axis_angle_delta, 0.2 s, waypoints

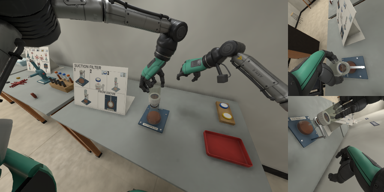R 657 -52 220, 50 1 -86, -2 100 0, 40, tips 15 9 124, 15 84 125, 6 44 75, -10 40 66, -21 39 59. L 511 92 245, 7 -25 -97, 32 -91 26, 54, tips 16 -13 125, 24 -81 125, 7 -82 126, -10 -43 56, -22 -42 51. Base. Camera 154 26 500, 72 24 -65, 28 -96 -4

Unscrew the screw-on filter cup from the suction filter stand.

right position: -0.1 0.0 0.1; gripper: 4.0; index: 0.0 0.0 0.0; middle: 0.0 -0.1 -0.1; ring: -0.1 0.0 -0.1; little: 0.0 0.0 0.0
left position: -0.1 -0.1 0.3; rotation: -0.88 -0.24 -0.40 1.5; gripper: 5.5; thumb: -0.1 0.1 0.0; index: 0.0 0.0 0.0; middle: 0.0 -0.1 0.0; ring: 0.0 0.1 0.0; little: 0.0 0.1 0.0
base: 0.0 0.0 0.0
